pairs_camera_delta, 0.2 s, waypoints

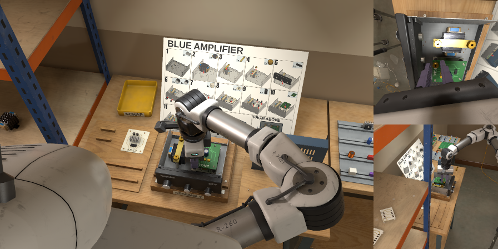R 21 98 1049, 4 63 78, -5 -77 63, 23. Base. Camera 961, -4 -63 -77

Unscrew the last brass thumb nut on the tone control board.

position x=+0 y=+0 z=+1 rotation rx=+1.0 ry=+14.9 rz=+18.2 grip=-16 | base forward=+0 left=+0 turn_left=+0.0
